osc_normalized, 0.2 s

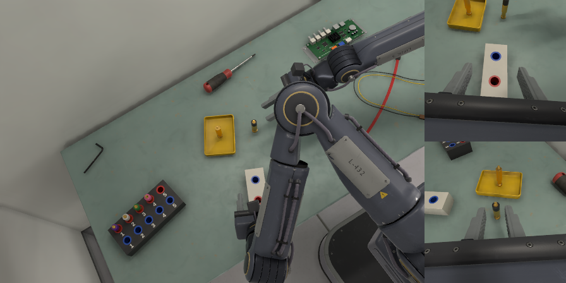R 537 234 97, 23 80 -55, 96 -27 0, 30. L 359 388 83, 70 -34 -63, -43 -90 0, 72. Camera 157 481 966, 41 -8 -91, -50 -86 -15

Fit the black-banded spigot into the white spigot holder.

[0.010, 0.031, -0.059, 0.000, 0.000, 0.000, 0.46, 0.030, -0.021, -0.065, -0.001, 0.001, 0.007, -0.30]
